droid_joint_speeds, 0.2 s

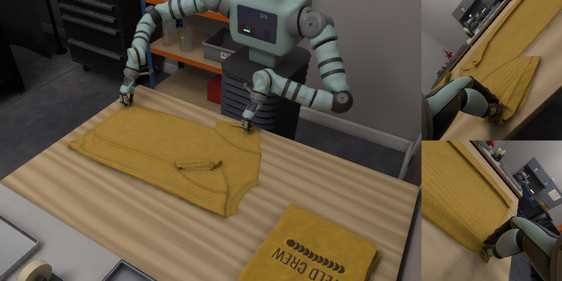R joints 40 67 -45 96 64 -56 52, 550 -336 14, 0 0 -100, 99 11 0, 0, tips 13 30 106, 18 42 105, 3 44 106. L joints 33 48 -53 133 50 -115 116, 388 158 14, 0 0 -100, -99 -11 0, 0, tips 13 -31 105, 18 -42 106, 4 -41 105. Torso joints 231. Base. Camera 1394 729 923, -61 -46 -65, -60 80 1

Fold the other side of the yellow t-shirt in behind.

[0.00, 0.00, 0.00, 0.00, 0.00, 0.00, 0.00, 1.00, 0.000, 0.000, 0.000, 0.000, 0.000, 0.000, 0.000, 0.000, 0.000, 0.00, 0.00, 0.00, 0.00, 0.00, 0.00, 0.00, 1.00, 0.000, 0.000, 0.000, 0.000, 0.000, 0.000, 0.000, 0.000, 0.000, 0.000, 0.000, 0.000, 0.00]
